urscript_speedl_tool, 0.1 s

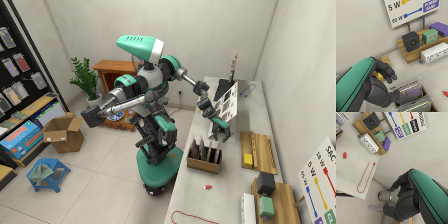R -38 612 519, -23 89 -40, 86 -1 -51, 19, tips 15 23 124, 15 71 126, 6 43 74, -10 40 66, -21 39 59. L 260 746 655, -4 94 -34, -96 6 29, 23, tips 15 -28 124, 23 -66 125, 6 -66 126, -10 -40 66, -22 -39 59. Base. Camera 1828, -3 63 77, 100 5 0

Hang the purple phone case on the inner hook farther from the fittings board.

speedl(in_tool([0.000, 0.000, 0.000, 0.00, 0.00, 0.00]), a=5) # right
rq_move(203) # right
set_thumb([0.000, 0.000, 0.000]) # right
set_index([0.000, 0.000, 0.000]) # right
set_middle([0.000, 0.000, 0.000]) # right
set_ring([0.000, 0.000, 0.000]) # right
set_little([0.000, 0.000, 0.000]) # right
speedl(in_tool([-0.008, 0.001, 0.021, 0.00, 0.00, 0.00]), a=5) # left
rq_move(195) # left
set_thumb([0.000, 0.000, 0.000]) # left
set_index([0.000, 0.000, 0.000]) # left
set_middle([0.000, 0.000, 0.000]) # left
set_ring([0.000, 0.000, 0.000]) # left
set_little([0.000, 0.000, 0.000]) # left
set_base([0.000, 0.000, 0.00])
